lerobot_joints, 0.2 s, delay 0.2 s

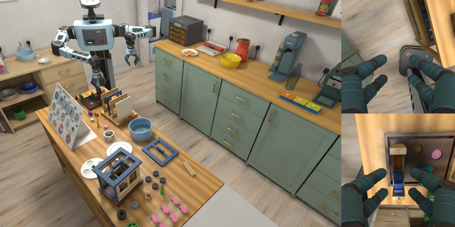R joints 86 11 -99 77 -92 80 -56, 494 -1 137, 0 0 -100, 53 -85 0, 34, tips 19 -25 131, 19 25 131, -19 25 131, -19 -25 131. L joints 100 70 -90 117 -82 97 -38, 416 284 279, 0 0 -100, 9 -100 0, 33, tips 19 25 131, 19 -25 131, -19 -26 131, -19 26 131. Torso joints 727. Base. Camera 2093 180 1100, -75 20 -63, 23 97 4
{"right_j1.pos": 86.1, "right_j2.pos": 11.4, "right_j3.pos": -98.7, "right_j4.pos": 77.0, "right_j5.pos": -91.8, "right_j6.pos": 80.0, "right_j7.pos": -56.1, "right_grip.pos": 31, "right_thumb_x.pos": 18.6, "right_thumb_y.pos": -25.1, "right_thumb_z.pos": 131.1, "right_index_x.pos": 18.6, "right_index_y.pos": 25.5, "right_index_z.pos": 131.3, "right_middle_x.pos": -18.6, "right_middle_y.pos": 25.1, "right_middle_z.pos": 130.9, "right_ring_x.pos": -18.6, "right_ring_y.pos": -24.9, "right_ring_z.pos": 130.9, "left_j1.pos": 100.4, "left_j2.pos": 70.4, "left_j3.pos": -89.5, "left_j4.pos": 116.9, "left_j5.pos": -82.2, "left_j6.pos": 97.3, "left_j7.pos": -37.8, "left_grip.pos": 30, "left_thumb_x.pos": 18.6, "left_thumb_y.pos": 24.8, "left_thumb_z.pos": 130.6, "left_index_x.pos": 18.6, "left_index_y.pos": -24.9, "left_index_z.pos": 130.8, "left_middle_x.pos": -18.6, "left_middle_y.pos": -25.6, "left_middle_z.pos": 130.7, "left_ring_x.pos": -18.6, "left_ring_y.pos": 25.6, "left_ring_z.pos": 130.6, "t1.pos": 727.0, "forward.pos": 0.0, "left.pos": 0.0, "turn_left.pos": 0.0}

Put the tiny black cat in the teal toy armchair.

{"right_j1.pos": 87.2, "right_j2.pos": 13.6, "right_j3.pos": -98.1, "right_j4.pos": 78.6, "right_j5.pos": -91.1, "right_j6.pos": 81.1, "right_j7.pos": -50.3, "right_grip.pos": 22, "right_thumb_x.pos": 18.6, "right_thumb_y.pos": -19.6, "right_thumb_z.pos": 129.6, "right_index_x.pos": 18.6, "right_index_y.pos": 16.5, "right_index_z.pos": 129.3, "right_middle_x.pos": -18.6, "right_middle_y.pos": 17.1, "right_middle_z.pos": 128.9, "right_ring_x.pos": -18.6, "right_ring_y.pos": -16.9, "right_ring_z.pos": 128.9, "left_j1.pos": 100.4, "left_j2.pos": 70.4, "left_j3.pos": -89.5, "left_j4.pos": 117.0, "left_j5.pos": -82.2, "left_j6.pos": 97.3, "left_j7.pos": -37.7, "left_grip.pos": 30, "left_thumb_x.pos": 18.6, "left_thumb_y.pos": 24.8, "left_thumb_z.pos": 130.6, "left_index_x.pos": 18.6, "left_index_y.pos": -24.9, "left_index_z.pos": 130.8, "left_middle_x.pos": -18.6, "left_middle_y.pos": -25.4, "left_middle_z.pos": 130.7, "left_ring_x.pos": -18.6, "left_ring_y.pos": 25.4, "left_ring_z.pos": 130.6, "t1.pos": 727.0, "forward.pos": 0.0, "left.pos": 0.0, "turn_left.pos": 0.0}
